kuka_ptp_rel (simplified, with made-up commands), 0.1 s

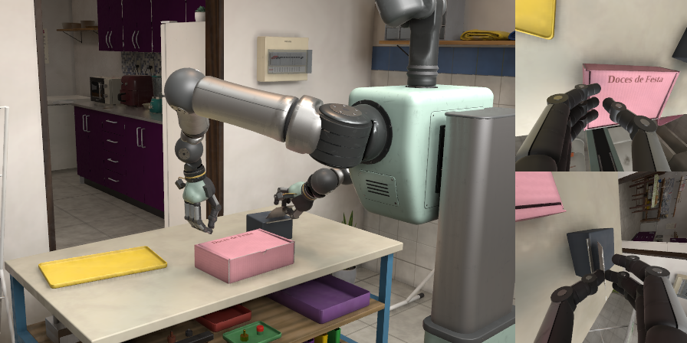R joints 53 42 -78 113 -16 -78 101, 639 -151 977, 83 -12 -55, 54 -9 84, 0, tips 0 -3 142, 23 25 146, 0 11 143, -23 24 146. L joints 107 30 -126 83 -52 26 -122, 618 170 985, 0 -25 -97, 2 -97 25, 4, tips 0 12 145, 23 -10 146, 0 -11 147, -23 -10 146. Torso joints 800. Base. Camera -703 1094 1484, 75 -63 -21, -64 -77 1

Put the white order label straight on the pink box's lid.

R: PTP_REL {A1 -0.18, A2 -1.30, A3 0.28, A4 1.57, A5 -0.33, A6 -1.85, A7 -0.57}
L: PTP_REL {A1 -0.04, A2 -0.03, A3 -0.02, A4 -0.11, A5 0.02, A6 0.06, A7 -0.06}
L: GRIP(3.8)
